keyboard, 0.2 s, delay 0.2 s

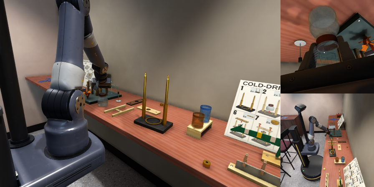R -237 277 962, -10 84 54, -98 0 -18, 43. Base. Camera 360, 1 27 96, 100 -4 0

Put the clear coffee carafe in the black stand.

> d4 r27 s5 e1 x5
